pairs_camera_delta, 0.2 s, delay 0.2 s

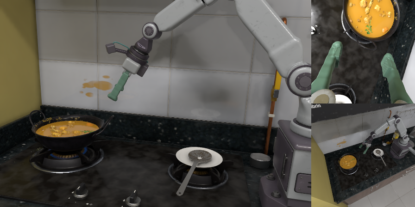R -122 -42 914, -52 77 37, 10 -37 92, 78. Camera 1373, 4 -97 -25

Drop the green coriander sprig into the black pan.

done
